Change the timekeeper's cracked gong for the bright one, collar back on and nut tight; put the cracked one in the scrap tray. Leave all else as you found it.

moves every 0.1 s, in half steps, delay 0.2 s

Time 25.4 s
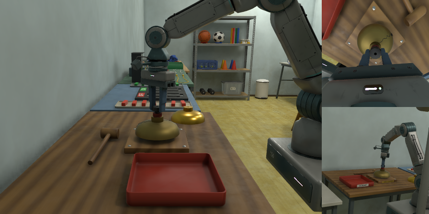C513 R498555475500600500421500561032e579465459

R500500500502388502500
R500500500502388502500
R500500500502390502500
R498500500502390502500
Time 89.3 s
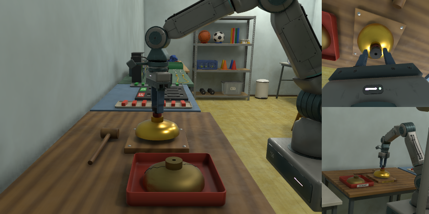C513 R498556474500600500461500592045e579465458

R500500500502388500500
R500500500500388500500
R500498500500390500500
R500500500500390500500
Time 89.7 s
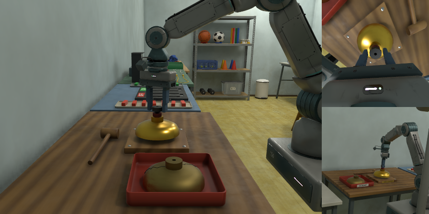C513 R498556474500600501408500539045e579465462

R500500500502390500500
R500500502502390500500
R500500500500388500500
R500500500500388500500
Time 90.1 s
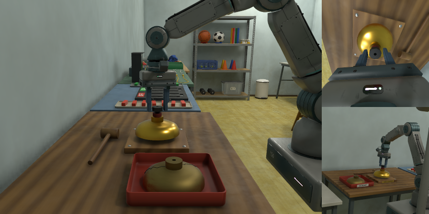C513 R498556474500600500407500462045e579464467

R500500500500390500500
R500500500502390500500
R500500500502390502500
R500500500500390500500
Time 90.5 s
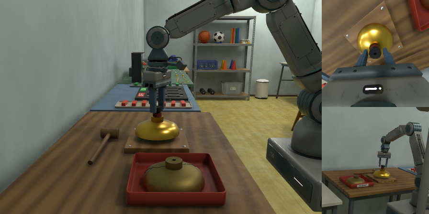C513 R498555474500600500461500408045e580464471

R500498502500388500500
R500500500502388500500
R500500500502390502500
R500500500502390500500
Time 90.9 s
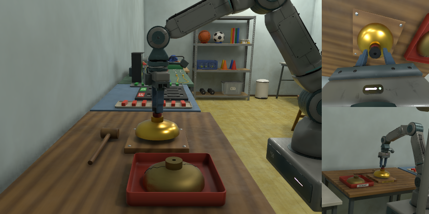C513 R498555474500600500538500407045e580465475

R500500502502390500500
R500500500502388500500
R502500500500390500500e501506531
R500500500500396500500
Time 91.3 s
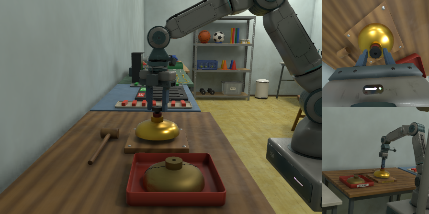C513 R498555475500600500592500461045e580465479

R500500502500432500500
R500500498
hold
R500500500500500500460
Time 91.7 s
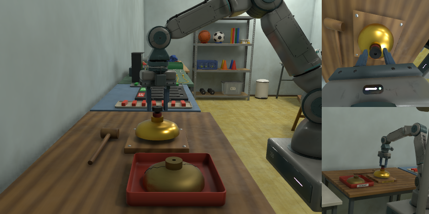C513 R498555475500600500596500527045e580466484

R500500500500500500460
R500500500500500500467
hold
R500500500500508500500
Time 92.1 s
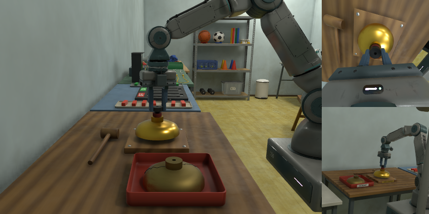C513 R498556474500600500596500529032e580466484

R500500500500544500500
R500500500500584500500
R500500500500606500500
R500500500498610500500
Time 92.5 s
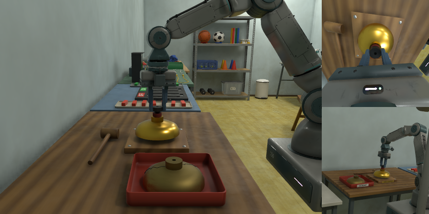C513 R498556474500600500600500510032e580466484

R500500500498612500500
R500500500498612500500
R500500500498610500500
R500500500498610500500
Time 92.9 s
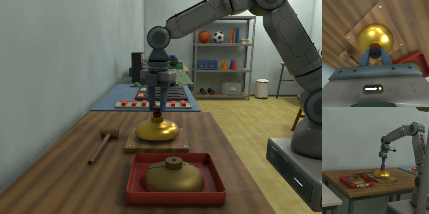C513 R498556475500600501578500437032e580465479

R500500500497612503500
R500500500497612503500
R500500498498610502500
R502500498498610500500
